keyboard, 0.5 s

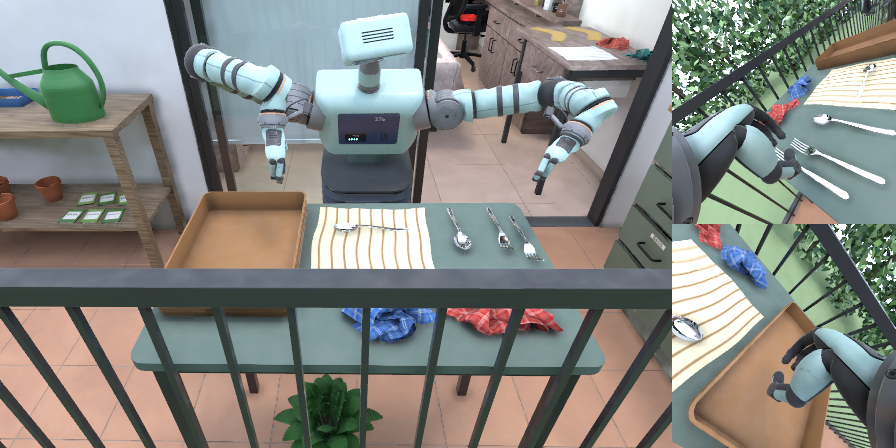R -138 496 862, 0 99 13, -3 13 -99, 7, tips 15 25 91, 15 54 92, 6 36 62. L 449 512 857, -37 93 1, 52 19 83, 9, tips 14 -24 90, 14 -55 92, 5 -37 63. Base. Camera 1468, -1 59 81, 100 2 0

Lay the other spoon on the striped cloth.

L> a48 f50 s11 k4 e22 l4
